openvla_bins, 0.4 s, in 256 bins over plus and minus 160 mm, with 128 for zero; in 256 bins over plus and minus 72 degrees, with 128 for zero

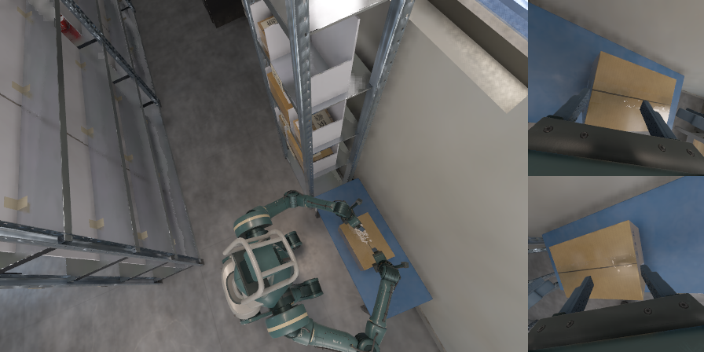R 573 411 1279, 22 -1 98, 43 90 -9, 83. L 495 244 1360, 60 41 68, 31 66 -68, 90. Base. Camera 1619, -19 -37 -91

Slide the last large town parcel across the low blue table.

131 135 144 128 128 128 193 131 135 144 128 128 128 208 128 128 128
